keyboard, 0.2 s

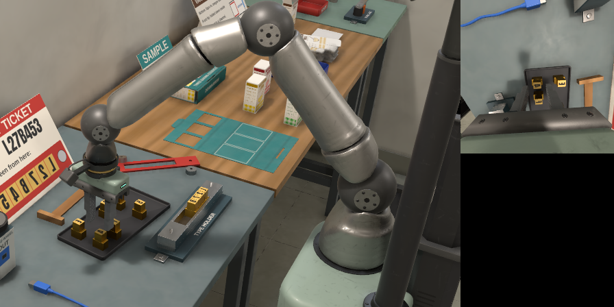R -174 931 1283, 1 100 0, -87 0 50, 36. Camera 1006, 5 50 86, 99 -10 0

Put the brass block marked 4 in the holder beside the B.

> a1 f5
